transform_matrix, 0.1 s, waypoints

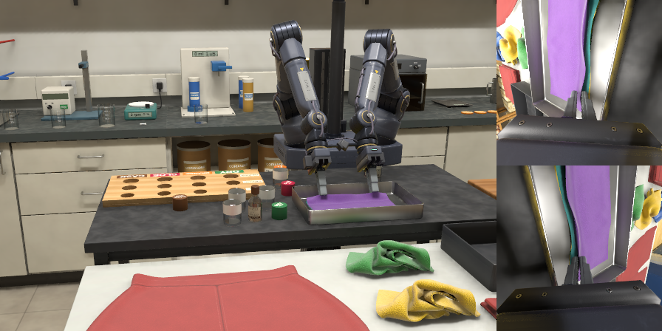R 575 -220 37, 57 -1 -82, 82 -1 57, 4. L 575 -60 38, 58 -1 -82, -82 1 -58, 8. Base. Camera 2007 -649 550, -95 14 -28, 14 99 -1
right matrix: 0.015 0.819 0.573 0.575 1.000 -0.013 -0.008 -0.220 0.001 0.573 -0.819 0.037; gripper: 0.004
left matrix: -0.012 -0.817 0.576 0.575 -1.000 0.009 -0.008 -0.060 0.001 -0.576 -0.817 0.038; gripper: 0.008
base: 0.000 0.000 0.000

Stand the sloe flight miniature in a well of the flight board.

right matrix: 0.009 0.823 0.568 0.571 1.000 -0.006 -0.008 -0.219 -0.003 0.568 -0.823 0.042; gripper: 0.017
left matrix: -0.011 -0.826 0.564 0.571 -1.000 0.008 -0.008 -0.060 0.003 -0.564 -0.826 0.043; gripper: 0.010
